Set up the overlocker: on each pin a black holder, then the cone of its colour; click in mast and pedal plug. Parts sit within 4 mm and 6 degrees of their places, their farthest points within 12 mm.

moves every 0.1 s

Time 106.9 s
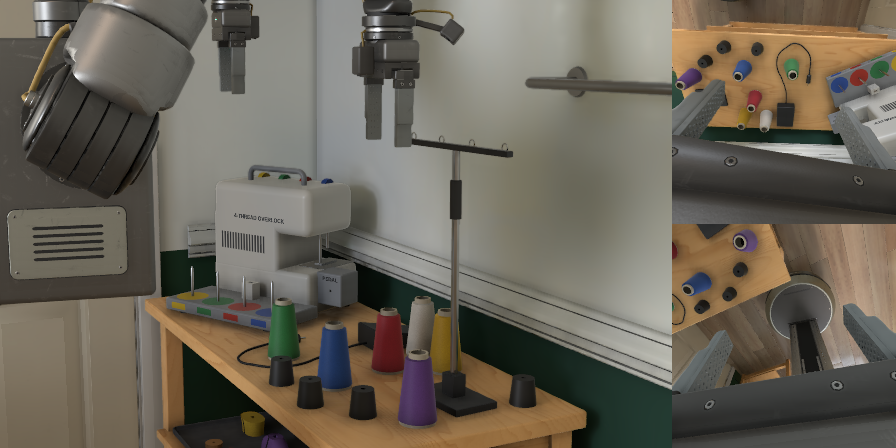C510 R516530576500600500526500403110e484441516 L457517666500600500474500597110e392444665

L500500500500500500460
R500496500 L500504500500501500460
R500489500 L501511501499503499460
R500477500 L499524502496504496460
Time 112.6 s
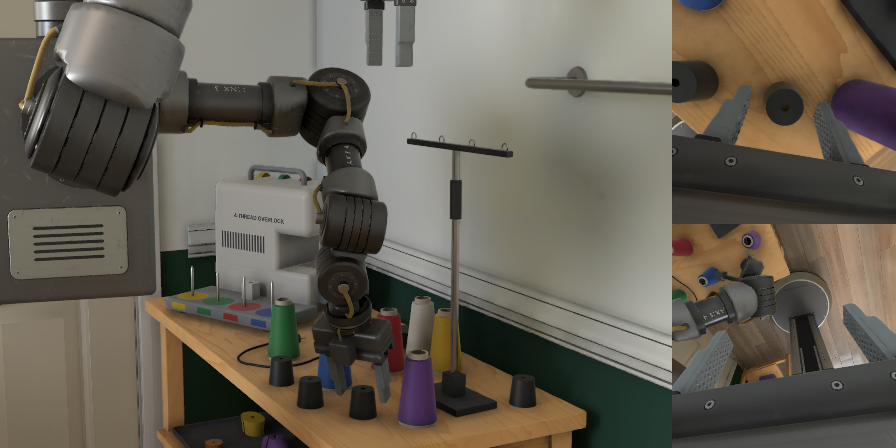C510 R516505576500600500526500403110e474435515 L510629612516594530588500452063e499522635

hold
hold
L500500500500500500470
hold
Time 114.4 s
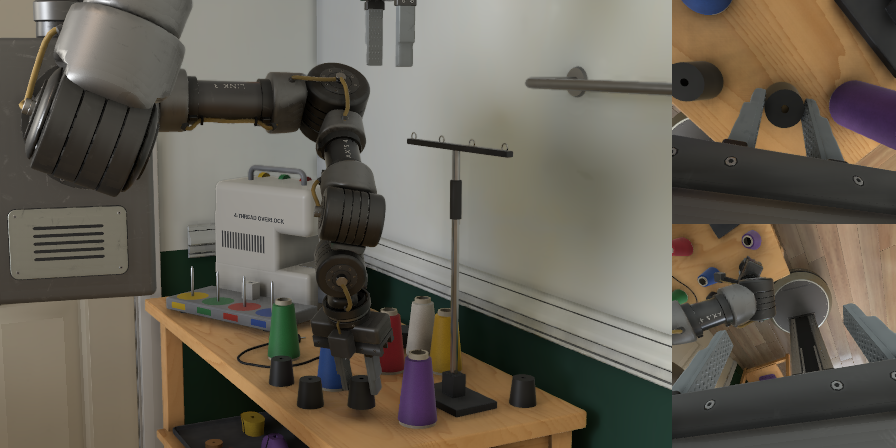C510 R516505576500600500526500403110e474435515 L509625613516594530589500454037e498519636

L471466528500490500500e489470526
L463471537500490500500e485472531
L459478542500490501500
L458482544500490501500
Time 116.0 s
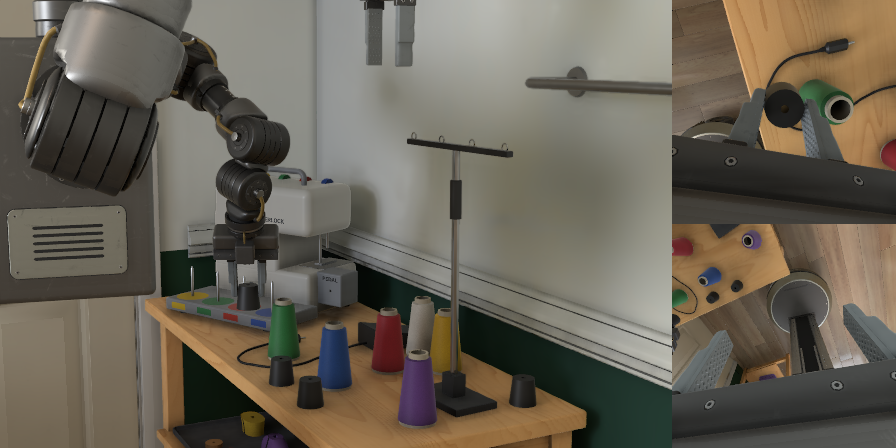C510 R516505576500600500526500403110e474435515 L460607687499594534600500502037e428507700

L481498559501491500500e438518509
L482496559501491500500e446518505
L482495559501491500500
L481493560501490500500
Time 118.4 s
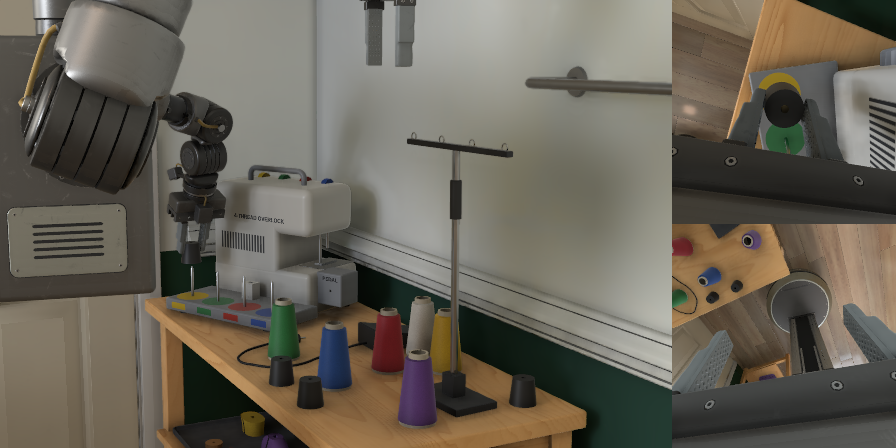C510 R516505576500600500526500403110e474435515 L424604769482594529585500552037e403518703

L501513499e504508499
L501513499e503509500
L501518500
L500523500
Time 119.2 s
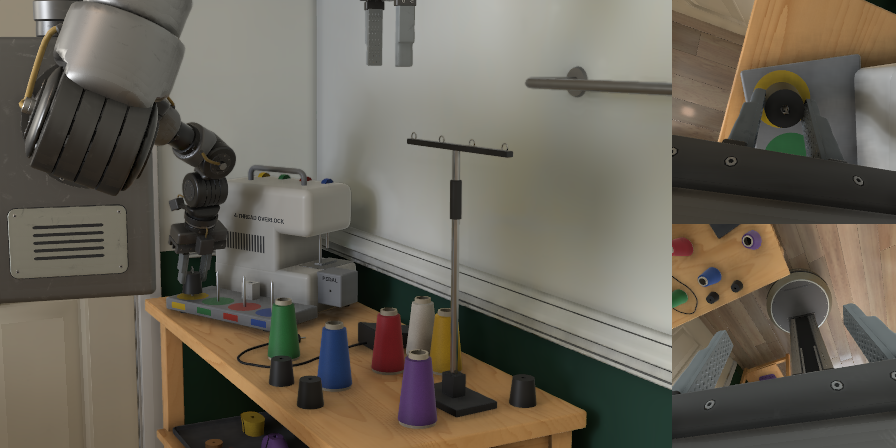C510 R516505577500600500526500403110e474435515 L424621769482594529585500552037e409525702

L500509500
hold
hold
L500499499
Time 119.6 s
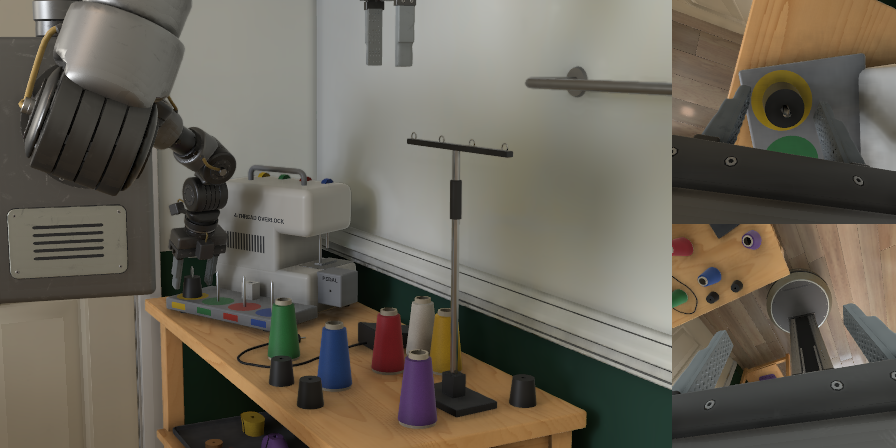C510 R516505576500600500526500403110e474435515 L424623769482594529585500553064e411527702

hold
hold
hold
L500492500
L500483500
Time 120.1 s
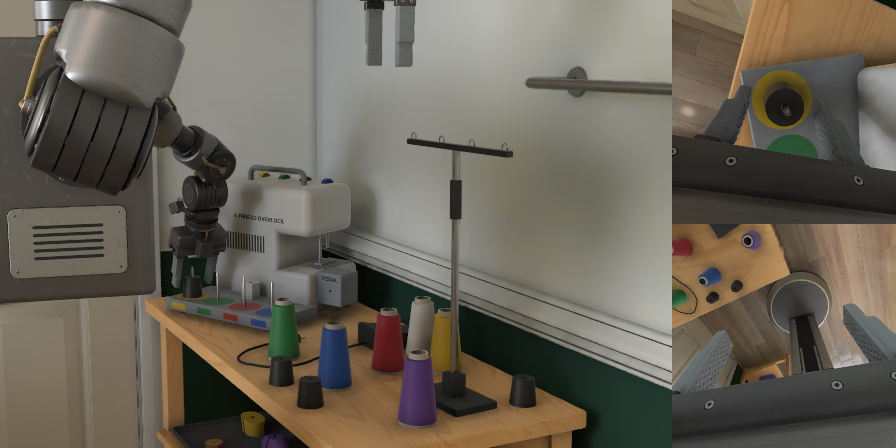C510 R516505577500600500526500403110e474435515 L424621769482594529585500552064e410526702

L500471500
L501464497
L505465486499500500500
L511471472498500499500
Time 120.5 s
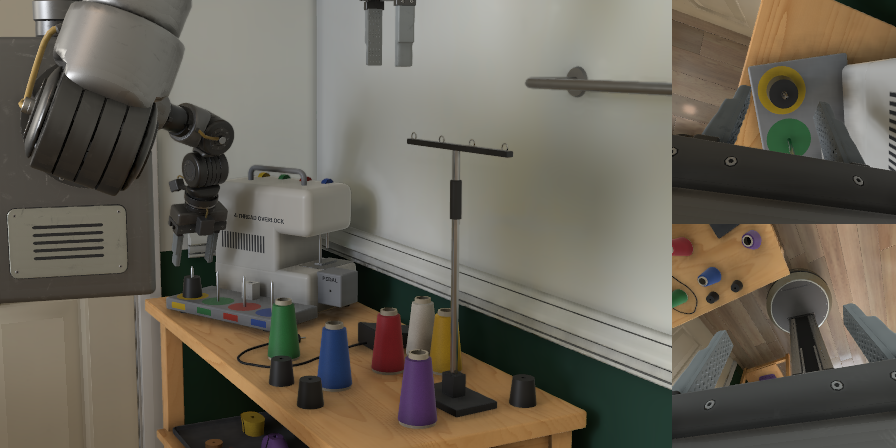C510 R516505576500600500526500403110e474435515 L425608766482594529585500552064e404521703

L518483457497500499500
L522493447497500499500
L524502442497500500500
L523506440497500499500
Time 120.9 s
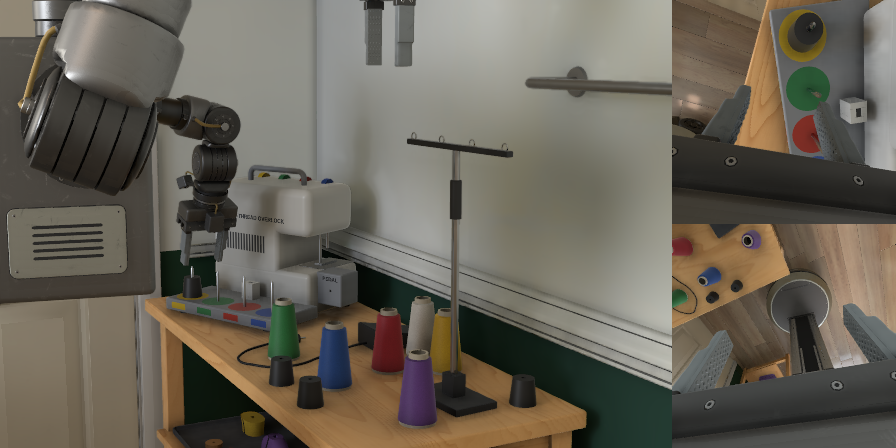C510 R516505576500600500526500403110e474435515 L433606746483595526585501552064e396520702

L523509440497500498500
L522511439497500498500
L522512439497500498500
L522511439497500498500
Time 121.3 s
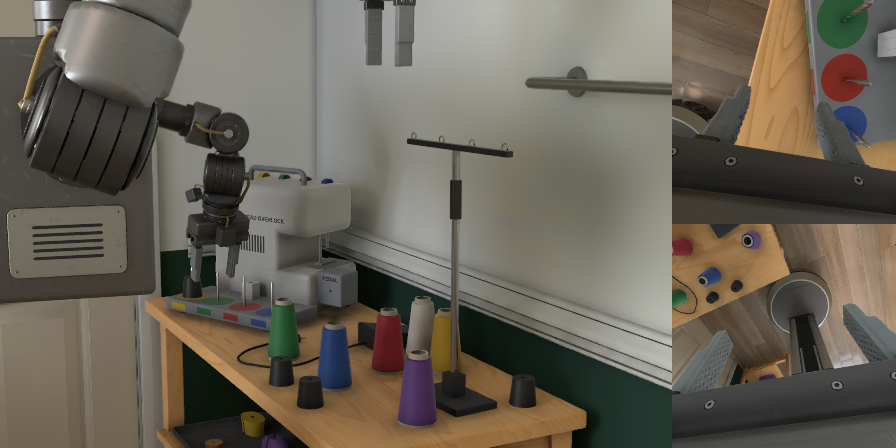C510 R516505576500600500526500403110e474435515 L441610724486596524586500552064e396520702

L522511439497500498500
Re500501500 L521509439498500498500e524498502
L521508438498500498500e531497502
L521504438499500498500e537498501
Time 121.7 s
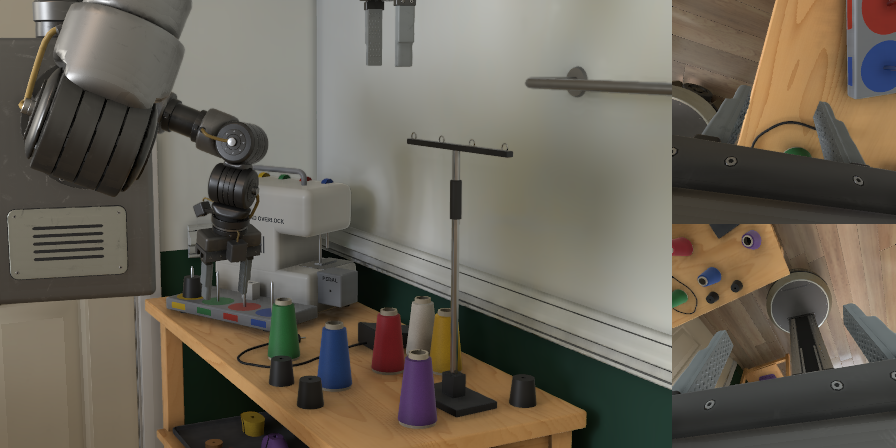C510 R516505576500600500526500403110e474435515 L449612701489597522586498552064e405520703

Re500500500 L521502438e546496500
Re499500500 L521500439500500499500e557491496
Re499500499 L522497439e569484491
L523494439501500501500e579480484
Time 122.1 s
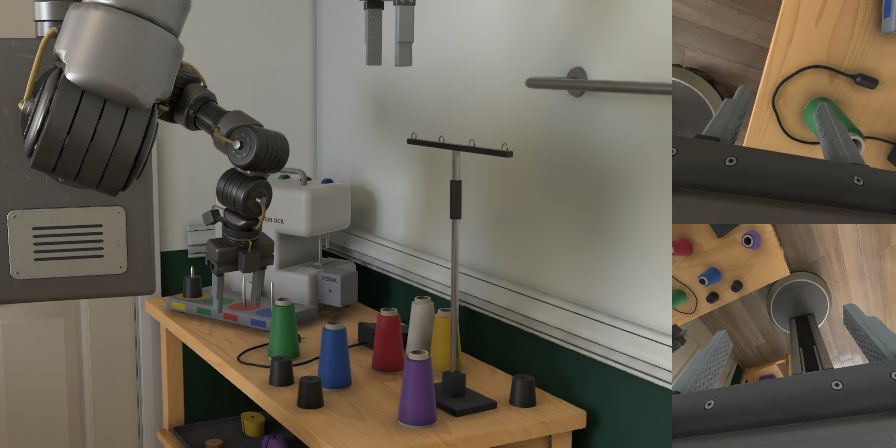C510 R516505577500600500526500403110e474435515 L457612678490597523586496551064e425517701

L525492441501499502500e586478474
L526493443501499503500e587479464
L528493444501499503500e584480455
L529495445501500503500e575487451
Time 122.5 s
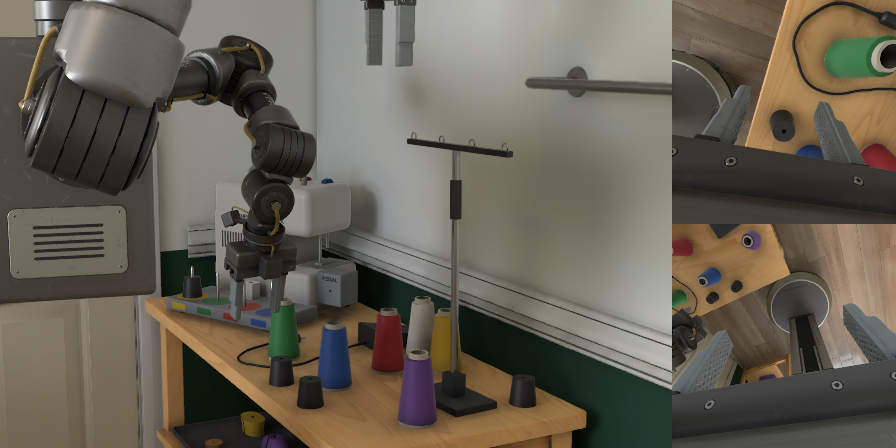C510 R516505576500600500526500403110e474435515 L467609657487596525585498552064e458509688

L531497446502500503500e567493449
L532500447502499503500e561493443
L534504449e554492439
L535509450501500502500
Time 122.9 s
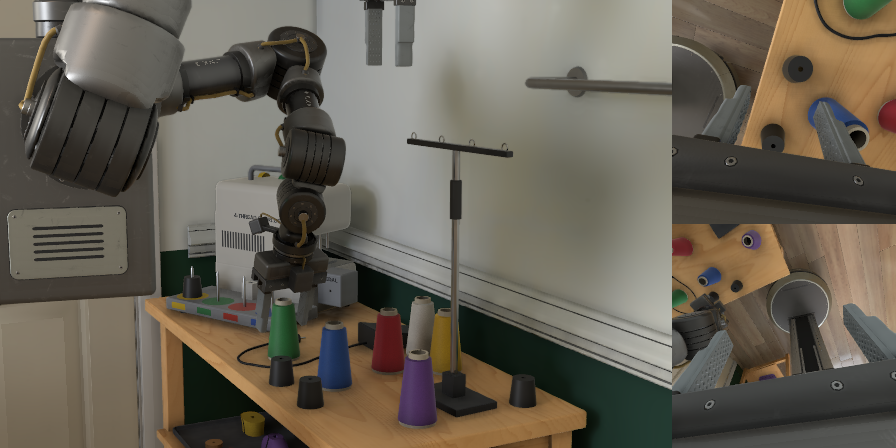C510 R516505576500600500526500403110e474435515 L480610637484595528585499553064e482505666

L533517456501500502500
L528524463501500502500
L519525478
L509521490500500500500
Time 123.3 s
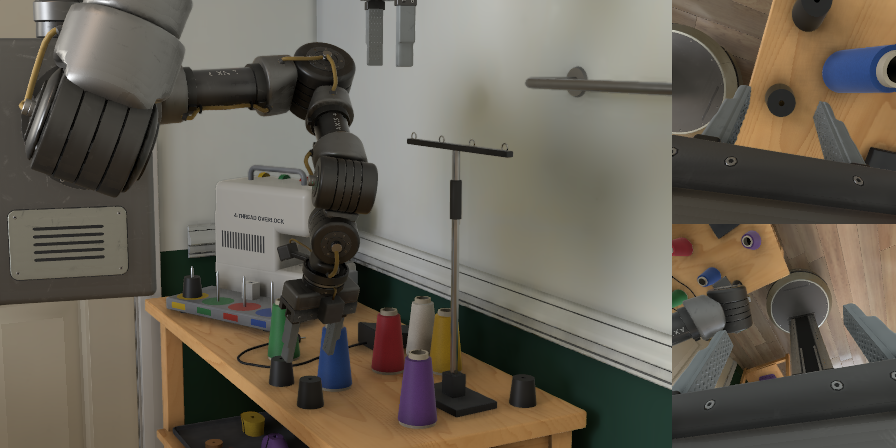C510 R517505576500600500526500403110e474435515 L489618624482594529585500553064e493512649

L502512498
hold
L500500500
hold
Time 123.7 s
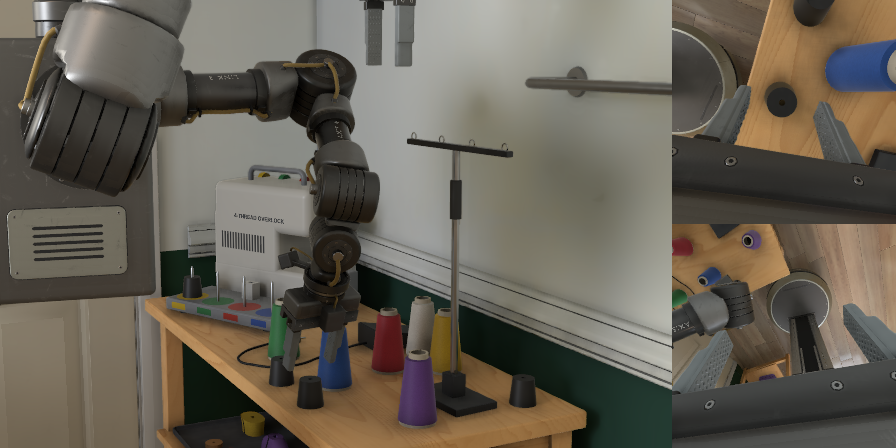C510 R516505576500600500526500403110e474435515 L489620624482594529585500553064e494515648

hold
L500505500
L500511500
L500518500
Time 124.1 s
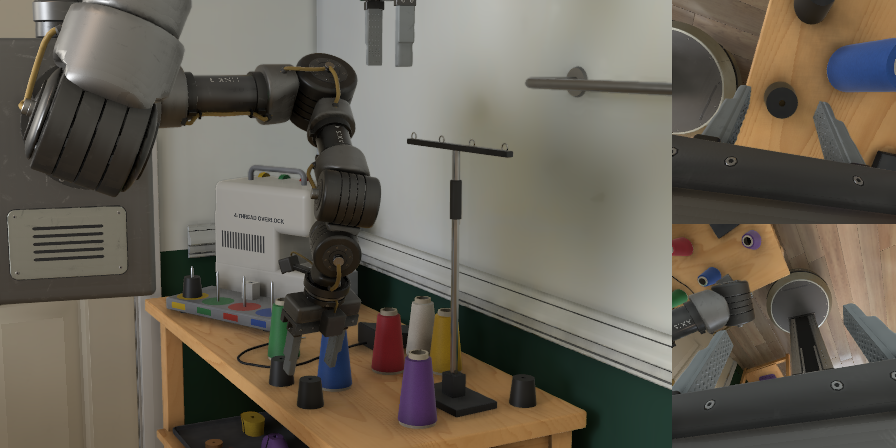C510 R516505576500600500526500403110e474435515 L489623624482594529585500553064e494516648

L500522500
L500520500
L499515500
L500508500
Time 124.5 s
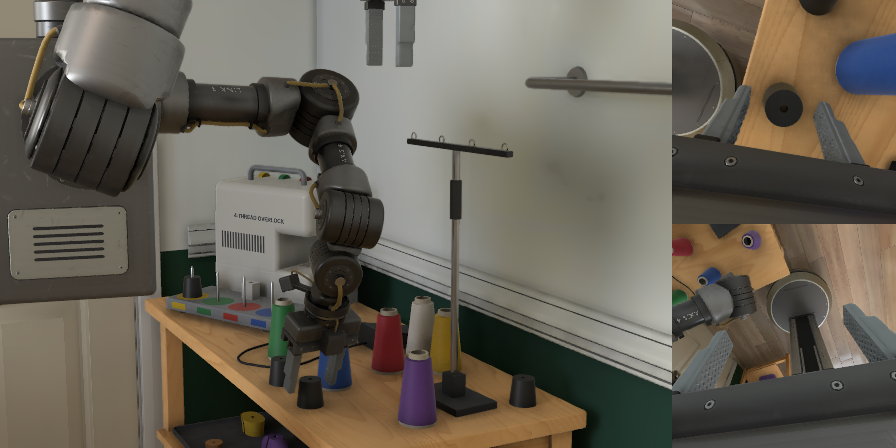C510 R516505576500600500526500403110e474435515 L489630624482594529585500553064e494523647

hold
hold
L500500499500500500469
hold
hold
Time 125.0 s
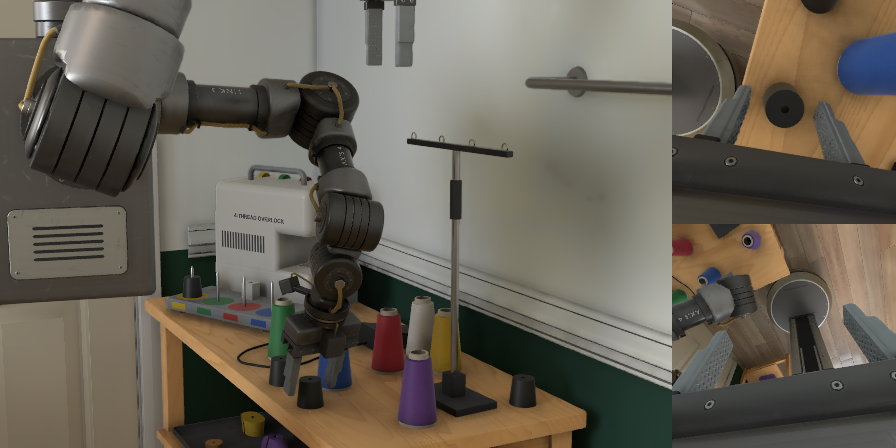C510 R516505576500600500526500403110e474435515 L489630624482594529585500553064e494524647

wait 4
L500500500500500500495
hold
hold
L500492500e501492499
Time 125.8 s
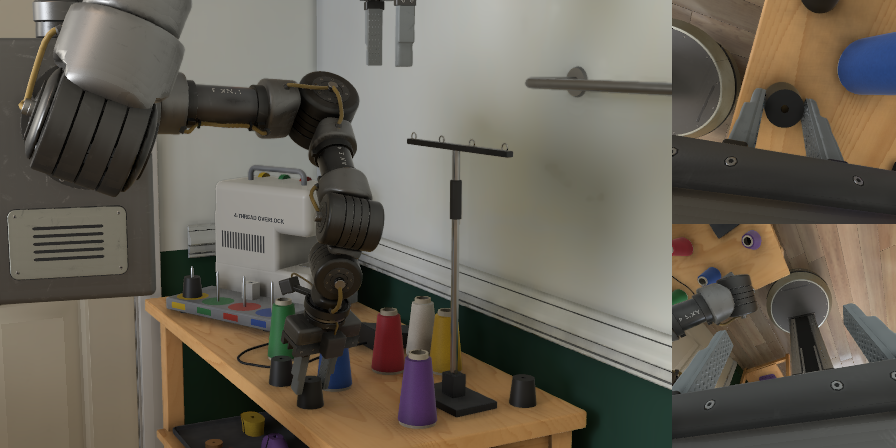C510 R516505576500600500526500403110e474435515 L489630624482594529585500553036e494524647

L499484502e499484503
L494472510500499500500e494475514
L487466521500498500500e487470524
L478467534500497500500
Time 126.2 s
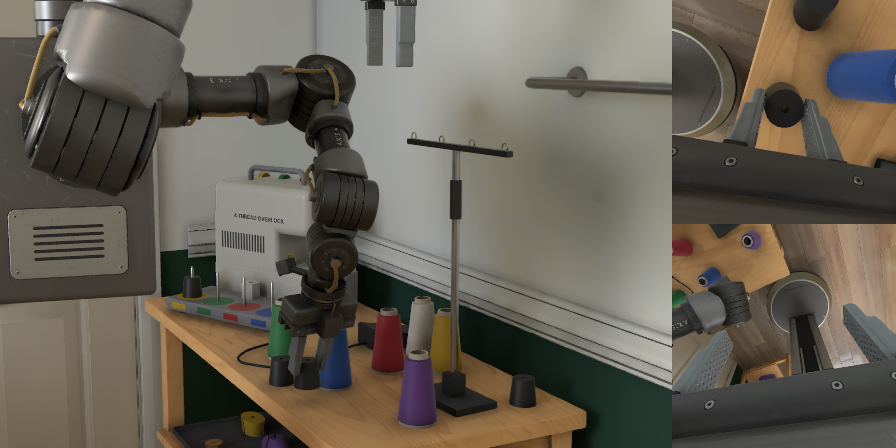C510 R517505576500600500526500403110e474435515 L488621627482594529584500554036e492515651

L473471544500497500500
L470478550500497501500
L470482552500497501500
L470486553
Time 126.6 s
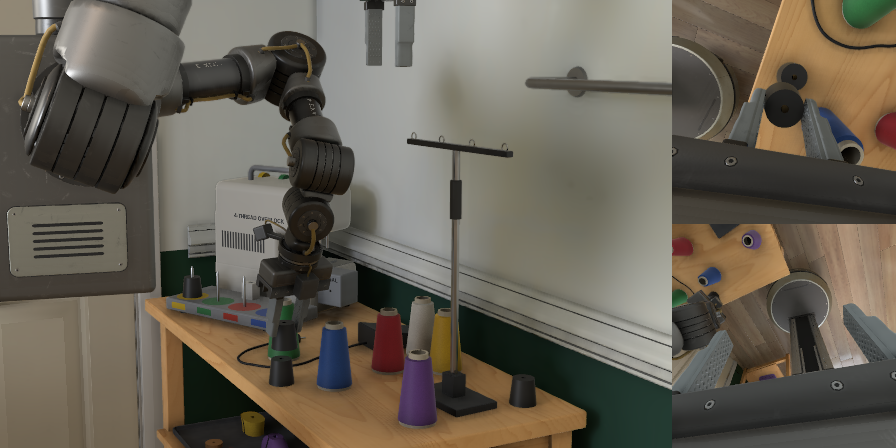C510 R516505577500600500526500403110e474435515 L477612645481594528582500557036e479507670

L471488554500498500500e450486543
L473490554501498500500e447488541
L474491556501497500500e443493538
L476492557e441496535
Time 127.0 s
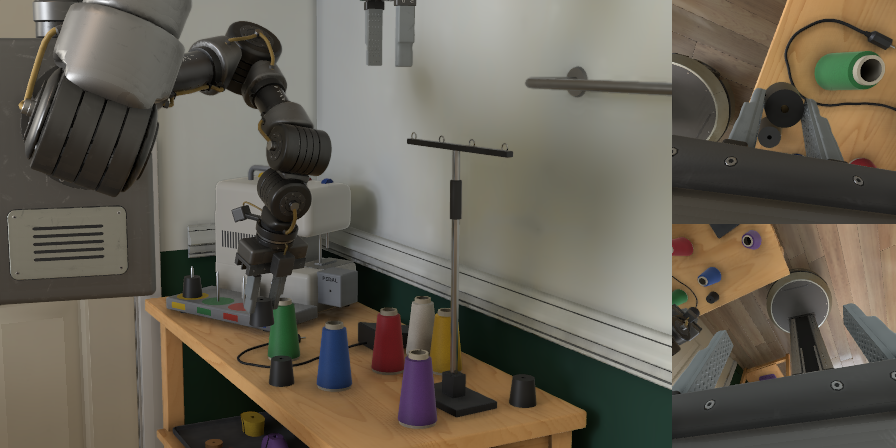C510 R516505576500600500526500403110e474435515 L467608666480594527581500559036e459503686

L479494558500498500500e440498530
L482496559500498500500e442500525
L484496560e445503520
L487495560501498500500e450508516
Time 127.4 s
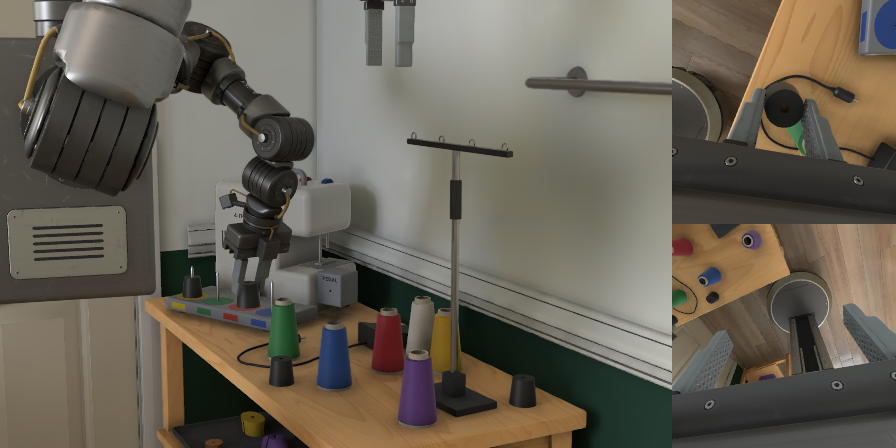C510 R516505577500600500526500403110e474435515 L460606689479594526579501561036e436503697

L488494560501498500500e456512512
L488493561501497500500
L488492561501497500500
L487490561
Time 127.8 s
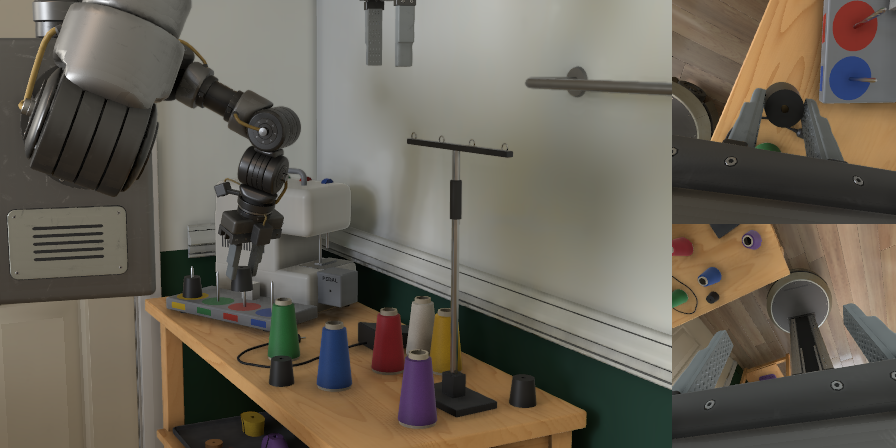C510 R516505577500600500526500403110e474435515 L455604712478594525577501564036e421507701

L486488560501498500500e477509503
L483487558501498500500e481507502
L481487558501497500500e485506501
L479489558e491506501
